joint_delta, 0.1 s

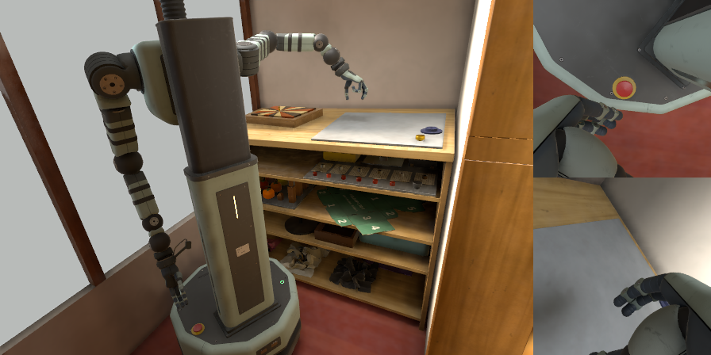R joints 105 42 -93 95 -44 -11 87, 29 -714 916, -1 0 -100, -79 -62 1, 51, tips 12 8 105, 20 71 105, 5 71 105, -8 34 55. L joints 25 3 6 56 4 1 -6, -78 202 419, -92 0 -39, -39 -1 92, 81, tips 13 10 103, 18 -89 104, 3 -90 105, -11 -90 102. Torso joints 691. Base. Camera -874 279 1144, 80 -45 -40, -53 -84 -10

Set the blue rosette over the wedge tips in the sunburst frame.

R513591466476489545447500t500500500i500500500m500500500r500500500 L500500500499500499500500 B500500500
